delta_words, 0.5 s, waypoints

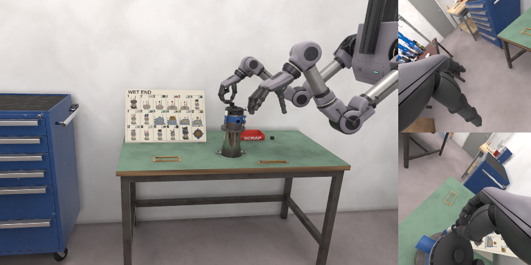R 165 333 1640, 0 100 0, -99 0 -15, 18, tips 14 30 124, 22 63 125, 5 62 125, -12 43 56, -28 40 50. L 245 240 1047, 0 100 0, 100 0 6, 96, tips 15 12 123, 26 -105 124, 5 -106 125, -16 -106 122, -40 -102 103. Base. Camera 653, 1 30 95, 100 -4 0

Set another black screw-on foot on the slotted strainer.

R left 1 down 19 away 2 tipaway 0 close 15t503527490i499486496m500486494r500500500l500500500 L right 0t500500500i500500500m500500500
